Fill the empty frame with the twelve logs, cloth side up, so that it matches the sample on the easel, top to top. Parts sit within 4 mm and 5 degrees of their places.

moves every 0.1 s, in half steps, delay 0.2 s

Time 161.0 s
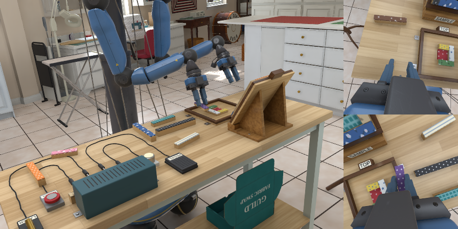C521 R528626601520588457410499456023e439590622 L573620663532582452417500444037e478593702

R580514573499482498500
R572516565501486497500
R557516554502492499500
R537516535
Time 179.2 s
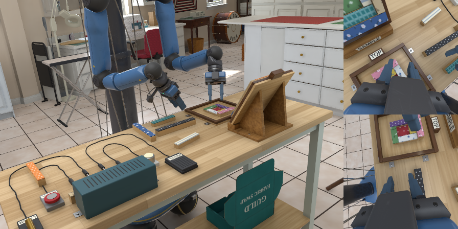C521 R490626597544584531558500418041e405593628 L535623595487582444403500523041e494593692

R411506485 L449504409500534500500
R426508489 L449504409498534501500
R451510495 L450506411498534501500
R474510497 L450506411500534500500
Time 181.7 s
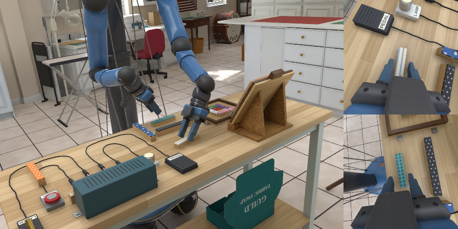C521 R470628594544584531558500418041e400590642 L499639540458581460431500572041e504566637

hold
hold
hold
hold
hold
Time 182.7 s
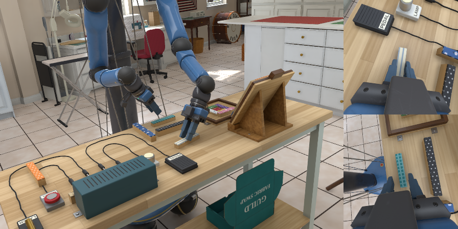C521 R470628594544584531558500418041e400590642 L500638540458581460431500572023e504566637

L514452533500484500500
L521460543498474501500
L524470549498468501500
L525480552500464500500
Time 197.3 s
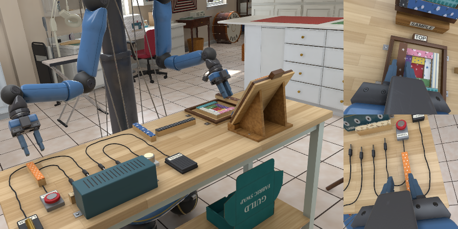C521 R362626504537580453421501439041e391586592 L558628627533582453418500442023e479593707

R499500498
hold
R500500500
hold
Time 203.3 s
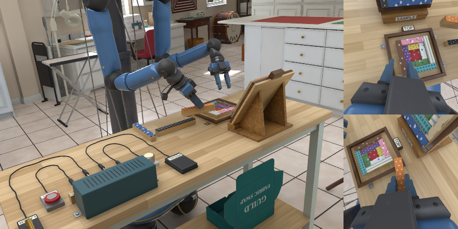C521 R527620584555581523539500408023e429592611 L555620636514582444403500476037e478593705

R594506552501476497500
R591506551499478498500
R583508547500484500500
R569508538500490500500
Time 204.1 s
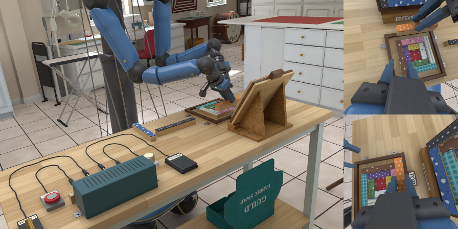C521 R558624602548580534558500418023e454584607 L555620636514582444403500476037e478593705

R500500500
hold
hold
R500516500
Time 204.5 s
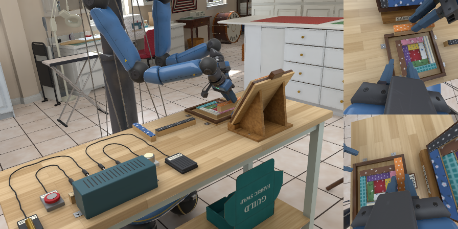C521 R558624602549580534557500418023e454584607 L555620636514582444403500476037e478593705

R500530500499500498500
R498530501
R498524501
R496516506
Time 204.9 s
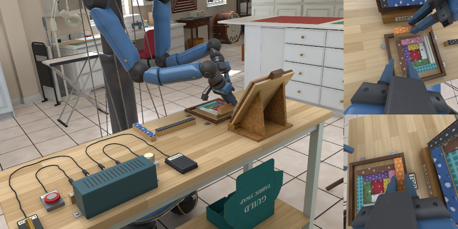C521 R558629602549580534557500418023e453584607 L555620636514582444403500476037e478593705

R494510510
R495510507
R496516502
R500516500
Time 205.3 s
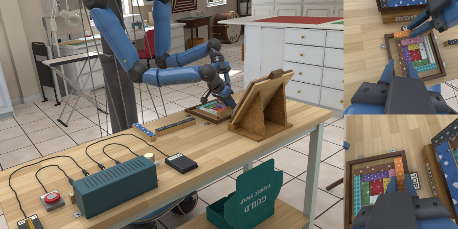C521 R557632603549580534557499418023e452585608 L555620636514582444403500476037e478593705

R502512499
R500506500
R499504498500500500514
hold
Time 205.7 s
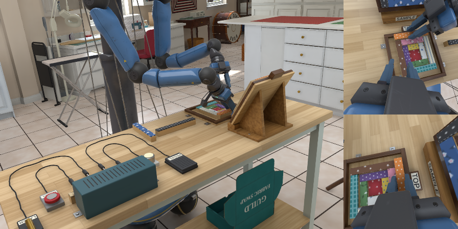C521 R557635603549580534557499418023e452585608 L555620636514582444403500476037e478593705

hold
hold
hold
hold
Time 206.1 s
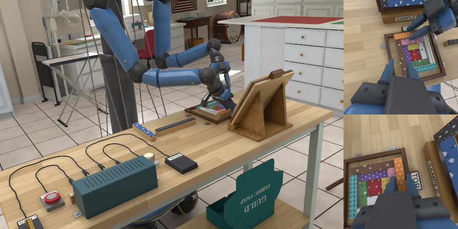C521 R557635603549580534557500418037e453584608 L555620636514582444403500476037e478593705

hold
hold
R500486500
R496472497500502500495
R477466480500508500500
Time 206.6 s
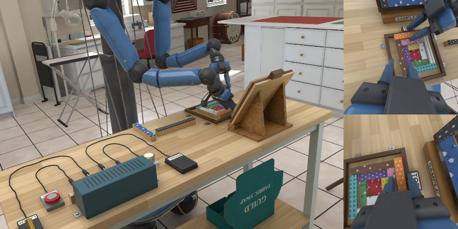C521 R557633603549580534557500418037e452585608 L555620636514582444403500476037e478593705

R456470464498516501500
R447478455499526503500
R449486454501534502500
R452492452500536500500
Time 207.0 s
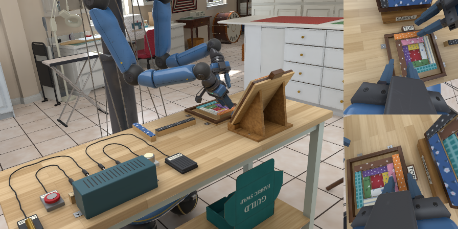C521 R548627595553581526544500410032e444588609 L555620636514582444403500476037e478593705

R452494452498536501500
R452494452499536503500
R452494452499538503500
R452496452499538503500
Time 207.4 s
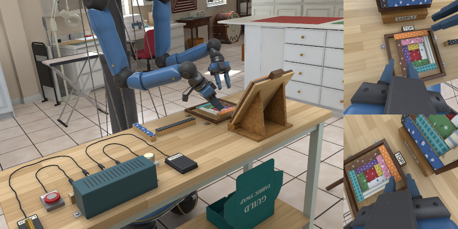C521 R537626584557581510517500402032e433591611 L555620636514582444403500476037e478593705

R451498450501536502500
R451496450501536502500
R451496450499536503500
R451498450499536503500
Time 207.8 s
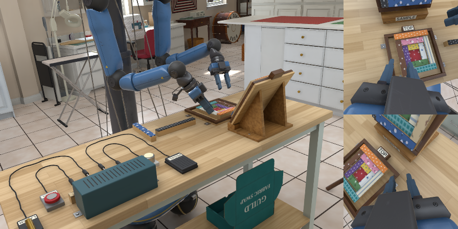C521 R528625575557582496493500400032e425593614 L555620636514582444403500476037e478593705

R451498450501538502500
R451498450501538502500
R451498450499536503500
R450498451499536503500
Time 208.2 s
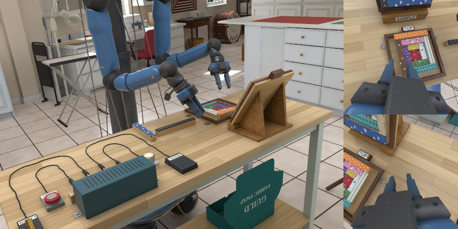C521 R517625564552583481465500406032e420593617 L555620636514582444403500476037e478593705

R450498451501536502500
R451498448501538502500
R451498450501538502500
R450498451501536502500
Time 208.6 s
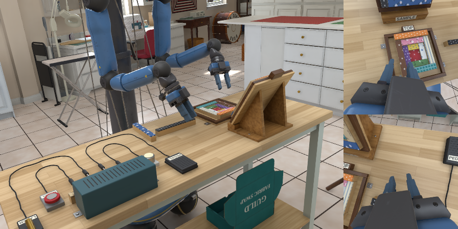C521 R504624551543584466438500422032e417594618 L555620636514582444403500476037e478593705

R449500449501536502500
R451500448501536502500
R451498450501538502500
R451498450501538502500
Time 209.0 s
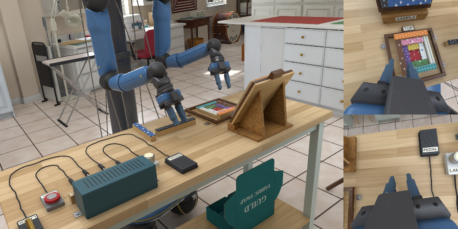C521 R494624542533585458421500439032e417594618 L555620636514582444403500476037e478593705

R451498450501536502500
R450498451501536502500
R450500451501536502500
R451500450500538500500
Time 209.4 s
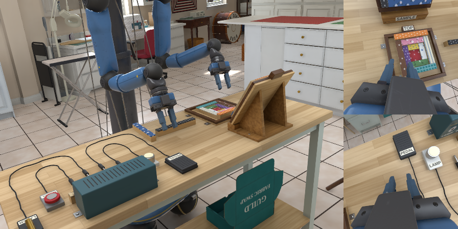C521 R482624529517585451406500467032e419593615 L555620636514582444403500476037e478593705

R451500450500538500500
R451498450503536501500
R452500452503536501500
R452500452501536502500
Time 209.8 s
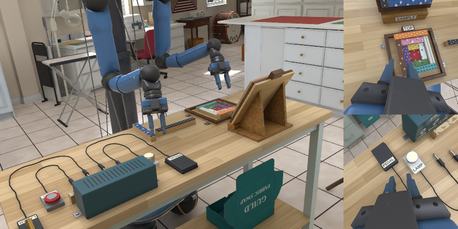C521 R471624518503586449400500495032e422593611 L555620636514582444403500476037e478593705

R452498452500536500500
R452498452502538499500
R452500452502538499500
R454500451503536501500
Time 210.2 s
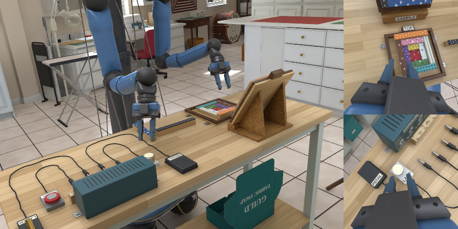C521 R462624509491587451402500519032e425591603 L555620636514582444403500476037e478593705

R454500451501536502500
R454500451500536500500
R455502453502536499500
R457502452502536499500
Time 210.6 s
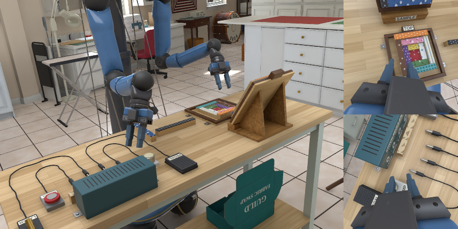C521 R450624497476587457413500549032e428589593 L555620636514582444403500476037e478593705

R457500452502538499500
R455502453502538499500
R457502452500536500500
R458504449499528498500
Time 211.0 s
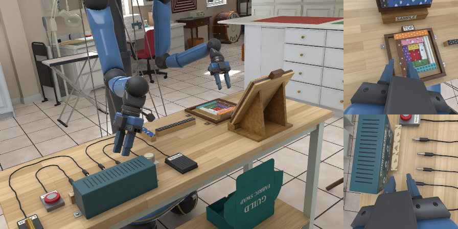C521 R442625488467588466428500569032e431583581 L555620636514582444403500476037e478593705

R459504451499520498500
R474504470500512500500
R493500490
hold
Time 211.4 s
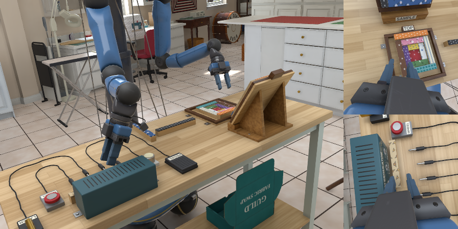C521 R434626478462588472440500580032e431577571 L555620636514582444403500476037e478593705

hold
hold
hold
R495504494
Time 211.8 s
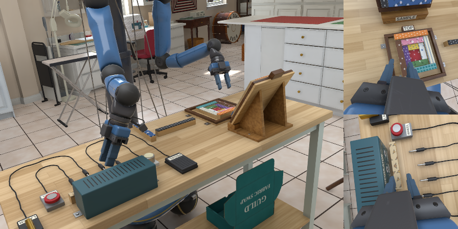C521 R434626478462588472440500580032e431577571 L555620636514582444403500476037e478593705

R490506489
R491504491
hold
hold
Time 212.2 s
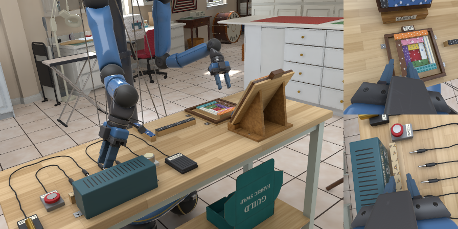C521 R432627477462588472440500580032e431577569 L555620636514582444403500476037e478593705

hold
R493502490496502497500
R483508479493504495500
R477516471489502492500
R475522467487500491500
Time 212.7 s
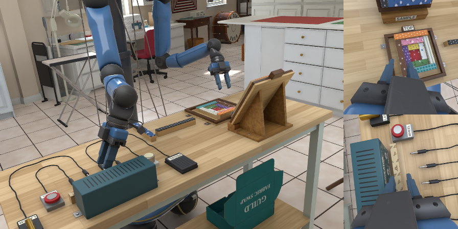C521 R431627475463588471441502581032e430576569 L555620636514582444403500476037e478593705

R477524471489500492500
R479522475492500493500
R485520483
R489520490
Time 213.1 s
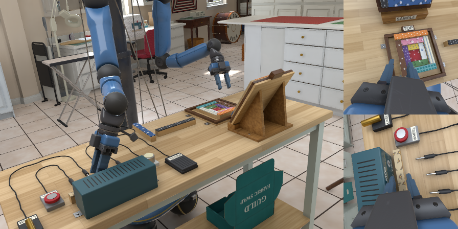C521 R425633468469588463442513581032e427576567 L555620636514582444403500476037e478593705

R492516493
R496514495504500503500
R497508499508500507500
R498504501511500510500
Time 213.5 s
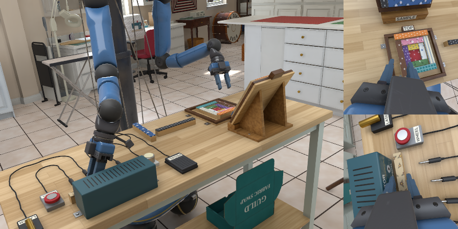C521 R423636466469588463442513581032e426574565 L555620636514582444403500476037e478593705

R498500501513500509500
R501498502511500508500
R500498500506500504500
R500498500
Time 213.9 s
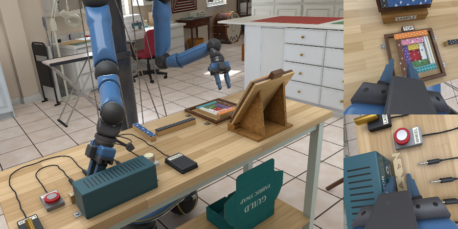C521 R423637466463588471442502581032e428569559 L555620636514582444403500476037e478593705

R500498500500500500500
R500500500500500500468
hold
hold
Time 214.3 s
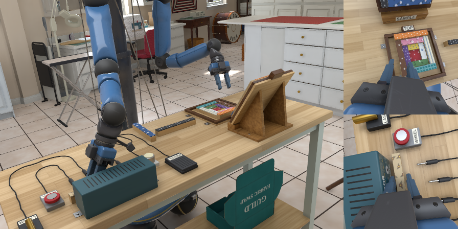C521 R423637466462588473442500581032e428569559 L555620636514582444403500476037e478593705

R500500500
hold
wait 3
R500484500
R502466504
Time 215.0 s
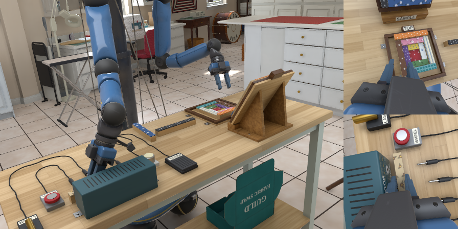C521 R423637466462588473442500581023e428569559 L555620636514582444403500476037e478593705

R513450518500498500500
R527442538500492500500
R545448561501484502500
R556460575501476502500
